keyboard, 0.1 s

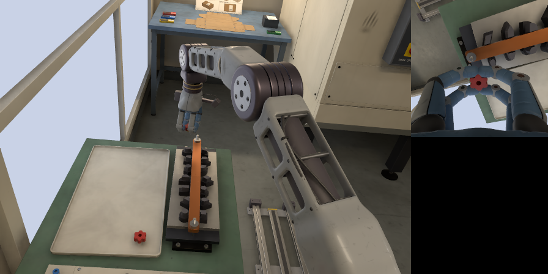R 3 591 905, 0 100 -1, -25 -1 -97, 0, tips 19 -8 129, 18 5 129, -18 6 129, -18 -7 129. Base. Camera 1518, 6 56 83, 100 -10 0

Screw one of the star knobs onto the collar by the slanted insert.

> d8 f1 w3 q5
